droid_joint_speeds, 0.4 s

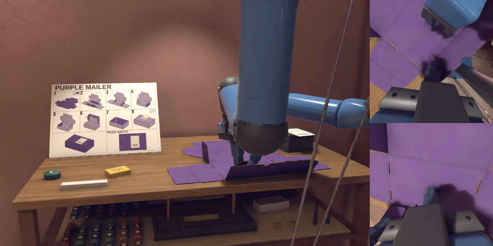R joints -21 8 85 10 -80 6, 490 -15 17, 16 24 -96, 27 -94 -20, 0. L joints -17 -4 108 8 -96 -42, 414 81 64, 9 -18 -98, -87 -50 1, 0. Torso joints 831. Base. Camera -427 531 380, 93 -31 -21, -31 -95 0

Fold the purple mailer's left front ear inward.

[0.00, 0.00, 0.01, 0.00, -0.01, 0.01, 1.00, 0.29, -0.09, 0.28, -0.02, 0.09, -0.32, 1.00, 0.000, 0.000, 0.000, 0.000]
